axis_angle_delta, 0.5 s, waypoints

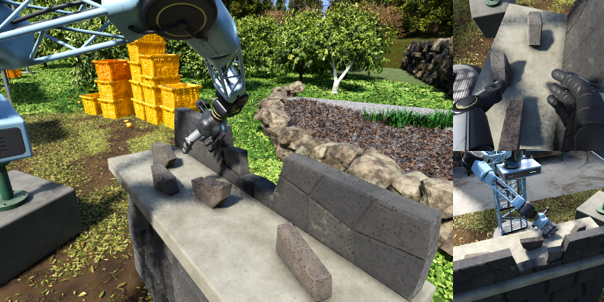R 711 26 185, -4 61 -79, 100 7 0, 85, tips 0 -55 176, 30 53 178, 0 53 178, -30 53 178. Camera 104 -784 568, 63 68 -37, 74 -67 3

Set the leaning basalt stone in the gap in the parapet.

position: -10.8 3.4 -3.6; rotation: 0.00 0.05 1.00 4.7; gripper: 8.6; thumb: 0.0 -0.1 0.0; index: 0.0 0.0 0.0; middle: 0.0 0.1 0.0; ring: 0.0 0.1 0.0
